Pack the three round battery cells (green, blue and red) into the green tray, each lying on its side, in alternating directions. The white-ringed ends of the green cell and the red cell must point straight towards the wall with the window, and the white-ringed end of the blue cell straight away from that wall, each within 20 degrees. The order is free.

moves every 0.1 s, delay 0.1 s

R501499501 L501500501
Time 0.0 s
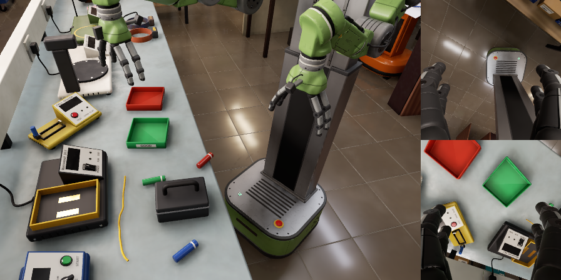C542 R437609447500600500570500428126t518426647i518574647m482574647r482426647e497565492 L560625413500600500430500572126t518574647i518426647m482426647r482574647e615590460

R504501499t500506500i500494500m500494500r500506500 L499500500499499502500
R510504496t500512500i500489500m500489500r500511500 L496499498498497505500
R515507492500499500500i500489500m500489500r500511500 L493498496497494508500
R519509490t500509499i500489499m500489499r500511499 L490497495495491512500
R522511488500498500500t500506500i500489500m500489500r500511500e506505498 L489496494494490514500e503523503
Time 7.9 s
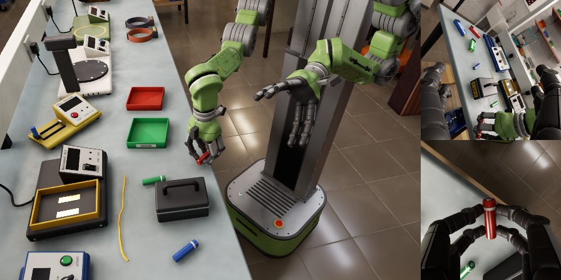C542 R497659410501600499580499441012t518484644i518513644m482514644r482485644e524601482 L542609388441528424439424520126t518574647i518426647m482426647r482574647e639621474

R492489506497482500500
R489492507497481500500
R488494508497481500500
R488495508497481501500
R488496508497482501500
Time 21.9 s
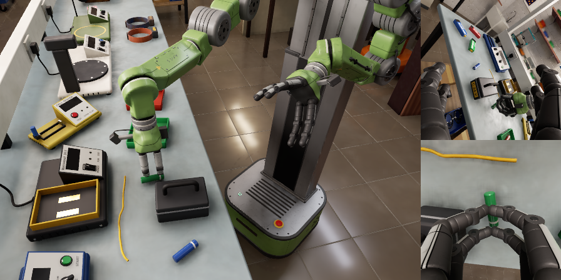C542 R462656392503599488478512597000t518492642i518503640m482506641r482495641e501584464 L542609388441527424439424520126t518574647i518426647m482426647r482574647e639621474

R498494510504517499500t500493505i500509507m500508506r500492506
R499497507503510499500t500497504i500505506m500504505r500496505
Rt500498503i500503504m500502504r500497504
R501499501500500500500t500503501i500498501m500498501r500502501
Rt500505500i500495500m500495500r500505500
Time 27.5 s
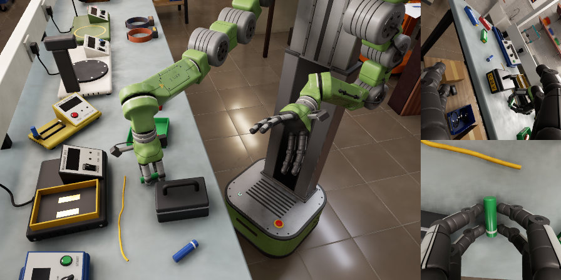C542 R460664393500600500461500592016t518484646i518516647m482516647r482484647e500597459 L542634388441527424439424520126t518574647i518426647m482426647r482574647e639645475

Rt500501500i500498499m500498499r500502499
Rt500504498i500492497m500492497r500508497
Rt500508496i500486494m500486494r500514494
Rt500511496i500483493m500483493r500517493
Rt500510496i500484493
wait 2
R500489502500502500500
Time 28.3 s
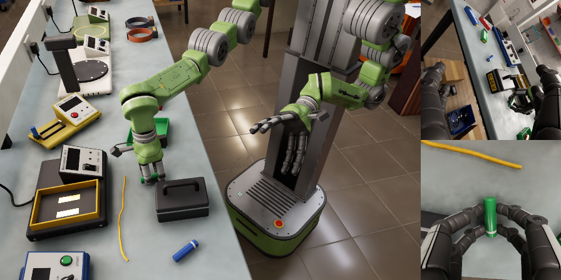C542 R460664393500600500461500592013t518485646i518514646m482515646r482486646e500597459 L542634388441527424439424520126t518574647i518426647m482426647r482574647e639645475

R500478503500505500500
R500477504501511501500
R501485506502516501500
R500489508502519500500
R499491510502520500500
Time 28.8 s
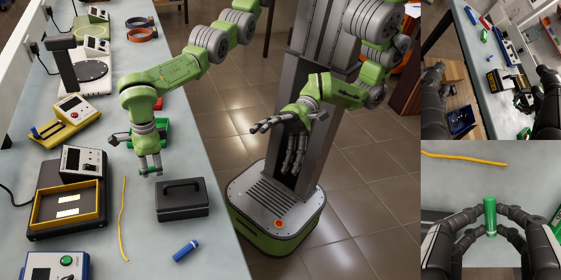C542 R460656394499600502474498597013t518485646i518514646m482515646r482486646e501595459 L542634388441527424439424520126t518574647i518426647m482426647r482574647e640645475

R498493511502519501500
R498495512502519501500
R498495512502519501500
R499496512502519502500
R499496512502520502500
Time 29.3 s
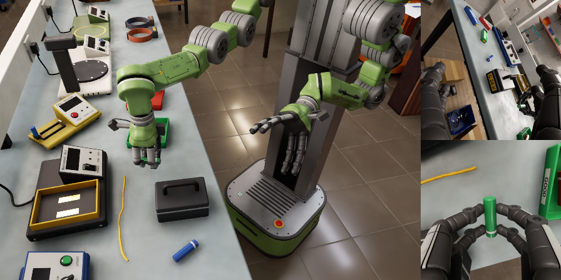C542 R459653399499600505510495599013t518485646i518514646m482515646r482486646e500597461 L542634388441528424439424520126t518574647i518426647m482426647r482574647e639645475

R498497513502520502500
R498497513502519502500
R498498512502519502500
R498498512502519502500
R498498512502519502500
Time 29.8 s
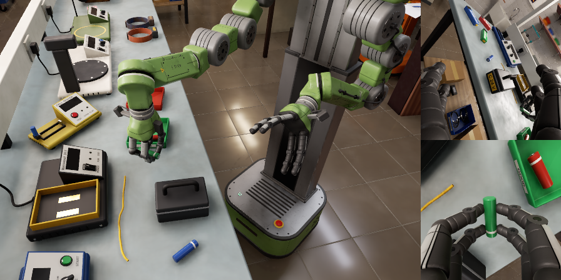C542 R458652405498600509545493589013t518485646i518514646m482515646r482486646e501600464 L542634388441528424439424520126t518574647i518426647m482426647r482574647e639645475

R499498513502519502500
R499498513502519502500
R498499512502519503500
R498499512502519503500
R498499512502520503500
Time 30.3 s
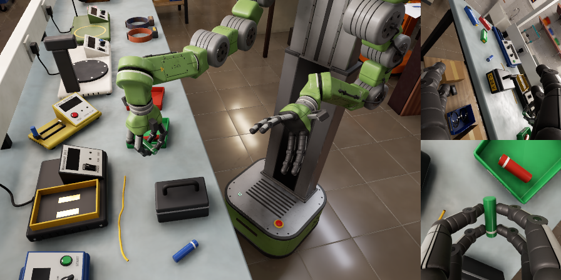C542 R457651411497599513574493567013t518485646i518514646m482515646r482486646e501602466 L542634388441527424439424520126t518574647i518426647m482426647r482574647e639645475

R498499512502520503500
R498499513502519503500e500500504
R499499513501519503500e501497506 Le498503499
R499499513501519504500e501496505
R499500513502519504500e501499504
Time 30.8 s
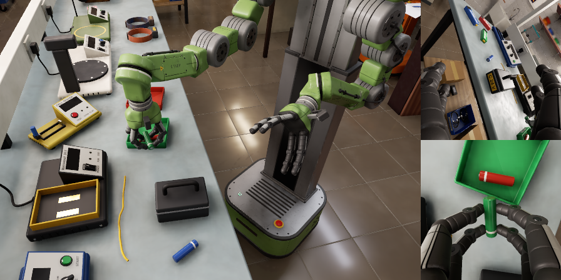C542 R455651417497599517593497536013t518485646i518514646m482515646r482486646e501603469 L542634388441527424439424520126t518574647i518426647m482426647r482574647e640645475

R498498512502519504500e500498504 Le498502499
R498499512502519504500e500498503
R498499512502519504500e500498505 Le499502499
R498499512501519504500e500501504
R498500512501519505500e500504504
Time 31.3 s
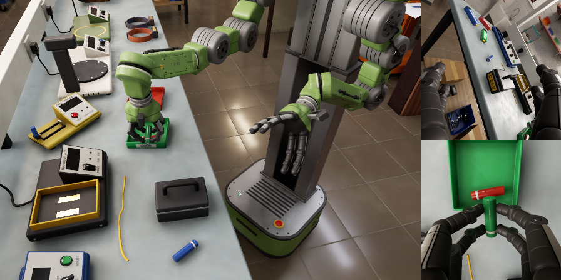C542 R454651424496598521600504502013t518485646i518514646m482515646r482486646e502602472 L542634388441527424439424520126t518574647i518426647m482426647r482574647e639646474

R499499512501518505500e501500505 Le499502499
R499499512502518505500e501498505
R498500512502519505500e500500504
R498499512501519505500e500502504
R498499512501519505500e500499505 Le499501500
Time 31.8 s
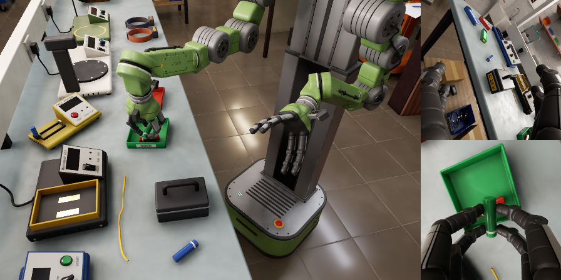C542 R453651430495597525594513467013t518485646i518514646m482515646r482486646e502603475 L542634388441527424439424520126t518574647i518426647m482426647r482574647e639646474

R498500512501519505500e500497505 Le499502500
R499500513501518505500
R499500513502518506500
R498499512502519506500
R498499511501519506500e500498504 Le499501500
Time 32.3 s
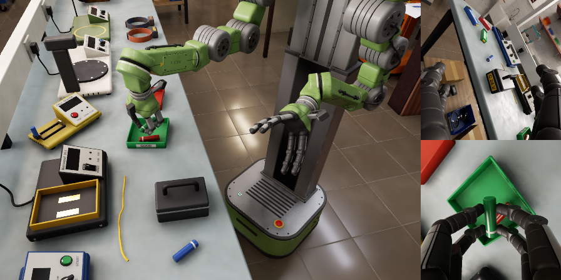C542 R452651436495596528575523438013t518485646i518514646m482515646r482486646e503603478 L542634388441527424439424520126t518574647i518426647m482426647r482574647e639646474

R498499512501518506500
R499500512501518506500
R499500512501518506500
R498499512501518507500
R498500513501518507500e501499505 Le499501500
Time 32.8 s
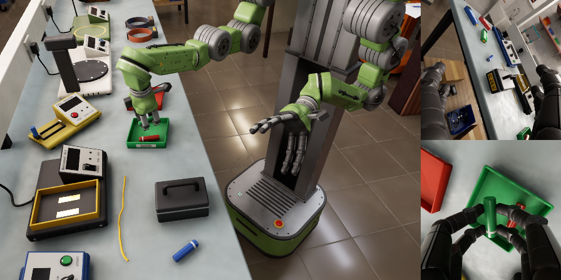C542 R451651442494595532547531417013t518485646i518514646m482515646r482486646e503604481 L542634388441528424439424520126t518574647i518426647m482426647r482574647e639647474

R498501512501519507500
R499501511501517506500
R500500507501510504500t500510496i500486494m500485494
R500499503500504502500
hold
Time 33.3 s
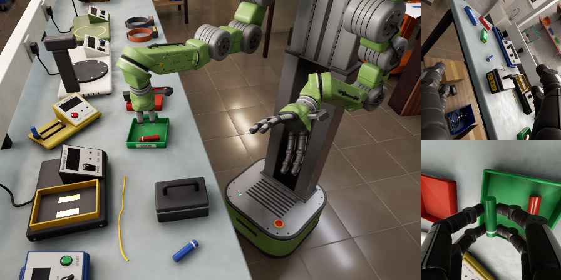C542 R449652447494593535517536408013t518485646i518514646m482515646r482486646e504604483 L542634388441528424439424520126t518574647i518426647m482426647r482574647e639647474

hold
R500510500
R500520499e499513499
R500521499e500510499 Le500498500
R500516500e500506500
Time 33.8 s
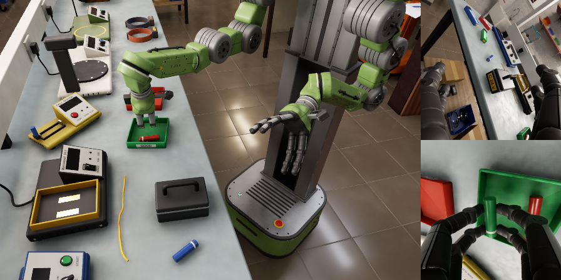C542 R449656447494593535516536408013t518485646i518514646m482515646r482486646e503608483 L542634388441528424439424520126t518574647i518426647m482426647r482574647e639647474

R501511501e501505501
R502507501t500508497i500489496m500489496r500512495
R501502500t500503499i500496499m500496499r500504499
Rt500499500i500501500m500501500r500499500
Rt500499500m500502500r500499500
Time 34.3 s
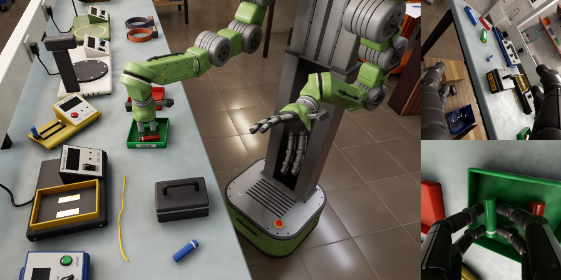C542 R449662447493593535516536408013t518485646i518514646m482514646r482485646e504610483 L542634388441527424439424520126t518574647i518426647m482426647r482574647e639646474

Rt500499500i500503500m500503500r500499500
Rt500498499i500503500m500504500r500499499
Ri500504500r500499499
Ri500505501m500505501r500499499
hold
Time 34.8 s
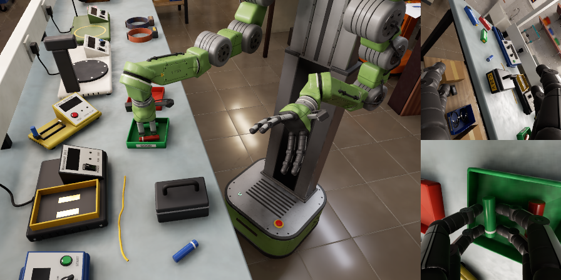C542 R449662447493593535516536408018t518481646i518515645m482516645r482482646e504610483 L542634388441527424439424520126t518574647i518426647m482426647r482574647e639646474

Rt500501500i500505501m500505501
Rm500506502
Ri500505501
Ri500505502m500506502
R500498501 L500497500501500500500t500497500i500503500m500503500r500497500
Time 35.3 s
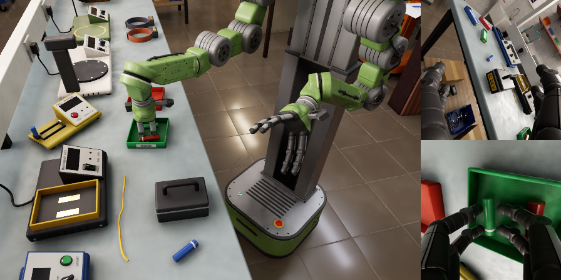C542 R449662447493593535516536408019t518482646i518517645m482517645r482482646e504610483 L542634388441527424439424520126t518574647i518426647m482426647r482574647e639646474

R500486503m500506502 L500485500504499503500t500492500i500509500m500509500r500491500
R498473507500501500500m500505502 L500470500509497505500t500488500i500512500m500512500r500488500
R490467520500503500500t500499501i500501500m500499500r500499501 L501457501513496507500t500489500i500511500m500511500r500489500
R481469535500505500500i500499500 L501450501515495508500t500492500i500511500m500511500r500489500
R476474545500506500500t500499501m500497499r500498501 L499448501515494508500t500494500i500511500m500511500r500489500
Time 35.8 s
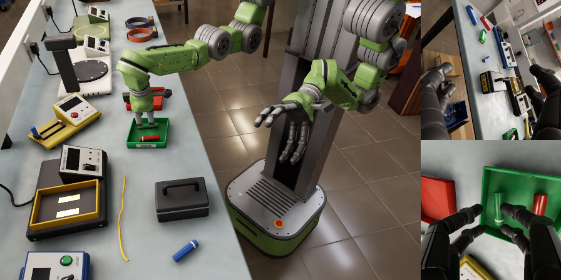C542 R447653450494593535515536408023t518482646i518521647m482523647r482482646e503604485 L542623388442533426443418509109t518562647i518438647m482438647r482562647e631647470

R475478548500507500500t500499500r500499500 L497448500516494508500t500495500i500511500m500511500r500489500
R475481548501507499500 L494450495516494508500t500495500i500511500m500511500r500489500
R475482548501506500500 L490452490516493508500t500493500i500511500m500511500r500489500
R475482548501506500500 L483456484516493508500t500492500i500511500m500511500r500489500
R476483546501506500500 L478460479515492508500t500491500i500512500m500512500r500488500
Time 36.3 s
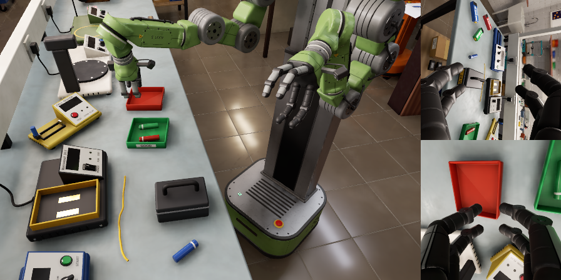C542 R434641475498594535504535407024t518480646i518520647m482520647r482480647e498596496 L539597385444545430456413478084t518553647i518453647m482453647r482547647e603637451

R479485540500505500500 L472469474515492508500t500491500i500512500m500512500r500488500
R483488532500504500500e488499511 L468478470515492508500t500491500i500512500m500512500r500488500e459468464
R491492518 L466487467515491508500t500492500i500512500m500512500r500488500
R498497506 L464493465514491507500t500490500i500505500m500505500r500494500
R502498501501500501500 L464497464514490507500t500488500i500506500m500506500r500494500
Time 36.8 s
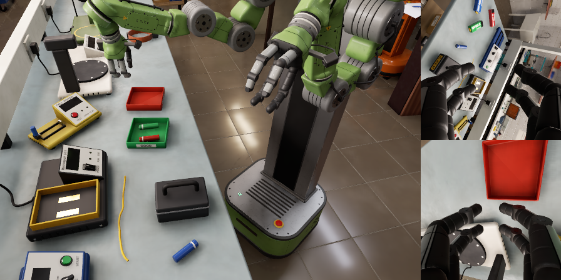C542 R424635493502594535497535406024t518480646i518520647m482520647r482480647e491593503 L524583371448557437474419448054t518540647i518470647m482470647r482530647e582617432

R502499500 L465499465514490507500t500488500
R502499500 L464500466514490507500t500497499i500507499m500507499r500493499
L463502466513489507500t500489496i500518494m500518494r500482494
L464506465513489507500t500498500i500501500m500501500r500499500
L465512466513489506500t500491499i500508498m500508498r500493498
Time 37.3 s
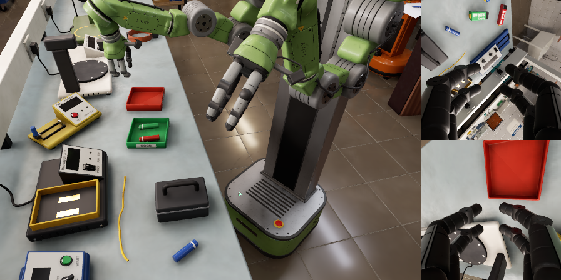C542 R424634494501593536497536407024t518480646i518520647m482520647r482480647e492593503 L504582353452568444494434425031t518527646i518480646m482480646r482520646e567603417

L468520469513489506500t500501502i500491503m500491503r500510503
L471529472513488506500
L477538478513487505500
L483544483512487505500
L489549490512488505500r500501500
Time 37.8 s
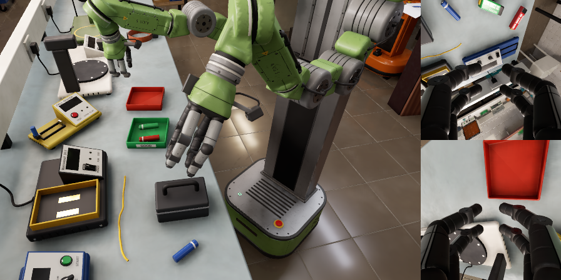C542 R424635493501593536497536407024t518480646i518520647m482520647r482480647e492593503 L488594337458577452517455412029t518523647i518478647m482478647r482523647e558596407

L494551495513487505500
L497552498513487504500
L500552499512486503500
L501551500512486503500
L501550500512486503500
